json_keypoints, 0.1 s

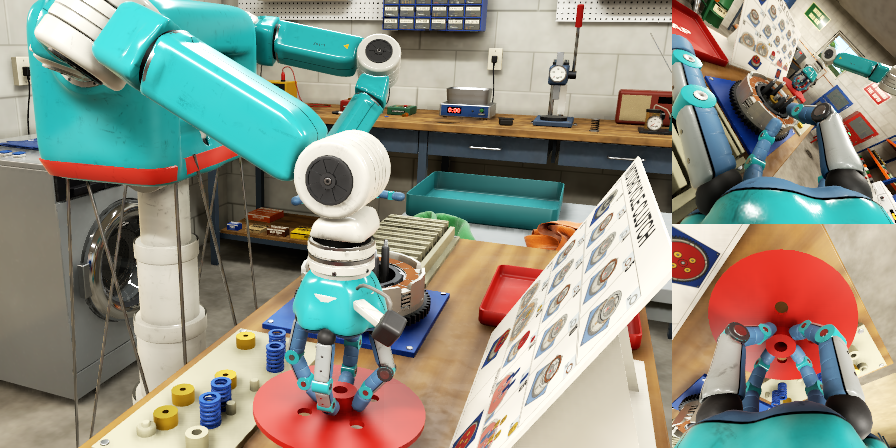R 515 -556 919, -1 0 -100, -100 5 1, 24, tips 0 -20 123, 17 0 121, 0 17 122, -22 0 123. L 388 -44 978, 52 -85 1, 1 2 100, 12, tips 0 13 123, 96 0 109, 0 -13 123, -93 0 111. Base. Camera 657 -1074 1242, -26 92 -28, 96 28 2
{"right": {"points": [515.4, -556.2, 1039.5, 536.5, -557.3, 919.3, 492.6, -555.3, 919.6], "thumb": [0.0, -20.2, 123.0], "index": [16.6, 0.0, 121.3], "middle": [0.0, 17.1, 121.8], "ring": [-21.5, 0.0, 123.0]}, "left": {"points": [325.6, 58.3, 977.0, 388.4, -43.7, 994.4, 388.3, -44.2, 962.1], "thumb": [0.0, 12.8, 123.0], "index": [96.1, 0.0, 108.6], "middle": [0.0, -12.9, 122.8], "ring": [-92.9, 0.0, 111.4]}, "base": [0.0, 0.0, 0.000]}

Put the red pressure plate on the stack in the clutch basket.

{"right": {"points": [513.7, -543.5, 1092.8, 527.0, -544.1, 972.7, 498.7, -542.8, 972.9], "thumb": [0.0, 9.7, 103.1], "index": [-16.4, -1.0, 96.3], "middle": [-1.0, -17.0, 95.8], "ring": [18.5, -1.0, 92.5]}, "left": {"points": [325.2, 58.6, 977.4, 388.1, -43.4, 994.8, 387.9, -43.9, 962.6], "thumb": [0.0, 12.4, 123.2], "index": [95.7, 0.0, 108.9], "middle": [0.0, -12.8, 122.9], "ring": [-96.2, 0.0, 108.3]}}
